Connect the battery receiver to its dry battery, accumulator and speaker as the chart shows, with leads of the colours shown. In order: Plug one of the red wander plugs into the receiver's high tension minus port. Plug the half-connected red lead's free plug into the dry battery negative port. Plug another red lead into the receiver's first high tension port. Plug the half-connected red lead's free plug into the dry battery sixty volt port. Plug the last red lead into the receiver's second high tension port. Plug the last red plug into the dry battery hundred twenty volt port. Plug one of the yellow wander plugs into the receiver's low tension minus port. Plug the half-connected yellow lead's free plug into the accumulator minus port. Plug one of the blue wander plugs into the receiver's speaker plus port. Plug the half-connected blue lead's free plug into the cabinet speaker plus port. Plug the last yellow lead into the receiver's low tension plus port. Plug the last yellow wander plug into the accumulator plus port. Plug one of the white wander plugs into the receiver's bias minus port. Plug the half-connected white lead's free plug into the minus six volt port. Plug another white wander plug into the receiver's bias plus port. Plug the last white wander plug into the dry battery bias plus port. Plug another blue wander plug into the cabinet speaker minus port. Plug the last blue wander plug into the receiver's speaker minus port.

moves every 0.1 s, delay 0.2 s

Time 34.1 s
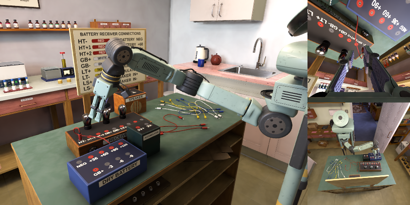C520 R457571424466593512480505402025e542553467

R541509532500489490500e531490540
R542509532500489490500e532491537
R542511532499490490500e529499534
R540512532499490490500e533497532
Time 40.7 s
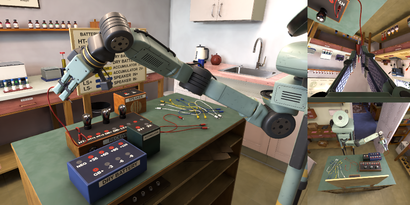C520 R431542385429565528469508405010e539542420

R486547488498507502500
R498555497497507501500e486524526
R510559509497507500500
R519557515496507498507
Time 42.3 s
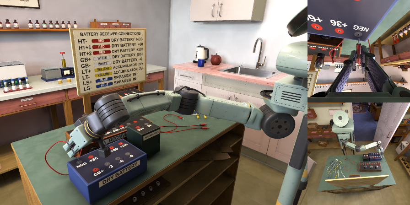C520 R437588387435566538450500413010e531564435

R502503499506500510500
R502503498504500506500
R502504499
R502503499
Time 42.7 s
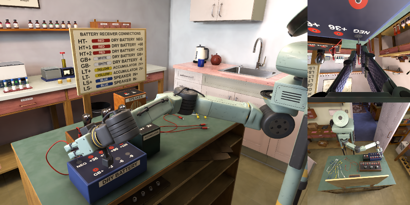C520 R438589387427553542450500413010e531565437

R503503499
R502504499
R500503500
hold
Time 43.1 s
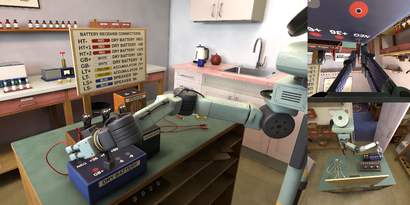C520 R439590387426553542450500413010e531566438

hold
R502502499
R504501498499500498500
R505500497497500494500
R506499497495500490500e501496498
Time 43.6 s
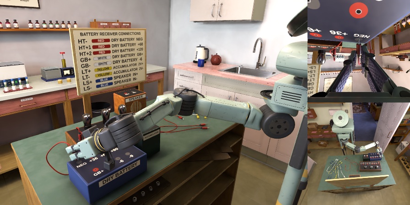C520 R439590386426553542450500413011e531566438

R505500497493500487500e501494496
R504500498492500485500
R503500499492500484500
R502501500492500485500
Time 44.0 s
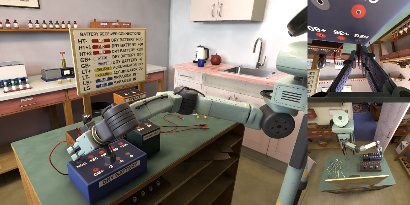C520 R441590385439571535450500413011e531564436

R501501500491500485500
R500501500491500485490
R499505501494500489500
R499509501
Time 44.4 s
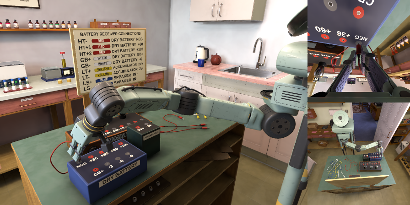C520 R441590385454585526450500413011e531563430

R500509501
hold
hold
R499510501499500496500
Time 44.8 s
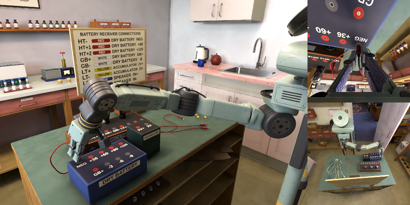C520 R441591386456587525450500413010e531564429

R499514501498500495500
R499516501498500496500
R499517501
hold
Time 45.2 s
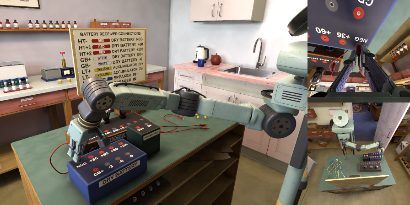C520 R441592386459588523450499413010e531565429

hold
R500509500502500499500
R501505500503500501505
R501502500502500502500
R501499500
